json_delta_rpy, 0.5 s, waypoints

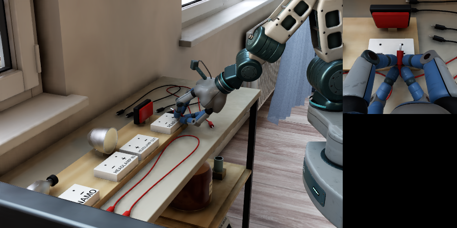R 479 -250 54, 66 -30 -69, -74 -44 -51, 14, tips 0 -19 157, 19 0 157, 0 14 156, -13 0 155. Base. Camera 517 1042 576, 0 -93 -37, -100 0 0

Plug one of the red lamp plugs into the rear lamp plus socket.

{"arm": {"position": {"x": 14.9, "y": -3.8, "z": 23.5}, "rotation": {"roll": 9.1, "pitch": 18.9, "yaw": 1.4}, "grip": 0.00, "thumb": {"thumb_x": 0.0, "thumb_y": 5.3, "thumb_z": -2.4}, "index": {"index_x": -7.0, "index_y": 0.0, "index_z": -3.2}, "middle": {"middle_x": 0.0, "middle_y": -2.1, "middle_z": -0.9}, "ring": {"ring_x": 0.8, "ring_y": 0.0, "ring_z": -0.3}}}
